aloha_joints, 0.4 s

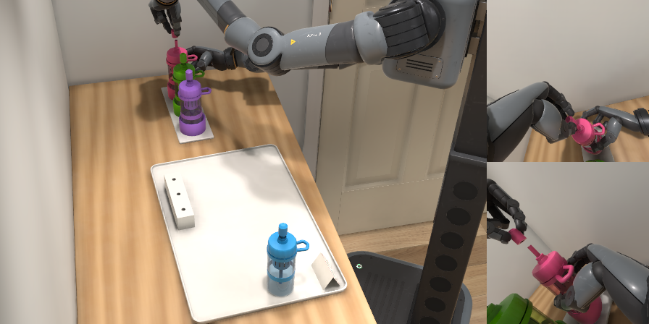R joints 19 -4 -12 65 17 -6 65, 720 -33 89, 51 82 -25, 85 -53 0, 50, tips 17 12 124, 26 78 125, 6 78 124, -14 43 57. L joints 64 13 -32 56 54 -69 0, 724 -24 225, -13 -12 -98, -78 63 2, 10, tips 16 -32 123, 25 -58 124, 6 -58 124, -14 -43 56. Torso joints 772. Camera -85 1511 1183, 28 -72 -64, -93 -37 0
[1.114, 0.222, -0.556, 0.978, 0.948, -1.197, 0.006, 0.11, 0.016, -0.032, 0.123, 0.025, -0.058, 0.124, 0.006, -0.058, 0.124, -0.014, -0.043, 0.056, 0.340, -0.071, -0.213, 1.143, 0.292, -0.105, 1.138, 0.52, 0.017, 0.012, 0.124, 0.026, 0.078, 0.125, 0.006, 0.078, 0.124, -0.014, 0.043, 0.057, 0.772]

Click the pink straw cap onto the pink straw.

[1.094, 0.226, -0.566, 1.011, 0.923, -1.181, 0.017, 0.00, 0.016, -0.040, 0.121, 0.025, -0.055, 0.123, 0.006, -0.053, 0.123, -0.013, -0.043, 0.056, 0.340, -0.071, -0.213, 1.144, 0.293, -0.107, 1.139, 0.36, 0.020, 0.043, 0.118, 0.027, 0.065, 0.123, 0.005, 0.062, 0.119, -0.013, 0.043, 0.057, 0.772]
